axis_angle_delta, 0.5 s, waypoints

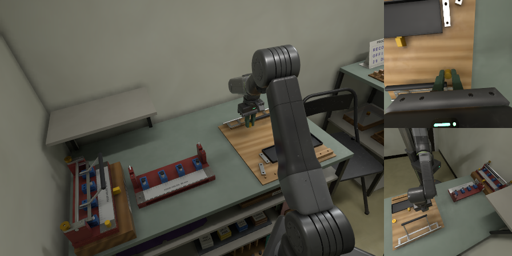R 428 -488 106, 0 0 -100, 59 81 0, 17. Base. Camera 107 386 851, 47 -62 -63, -84 -54 -10

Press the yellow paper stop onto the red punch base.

position: 8.0 18.2 3.3; rotation: 0.76 0.61 0.23 0.1; gripper: 0.0
base: 0.0 0.0 0.0
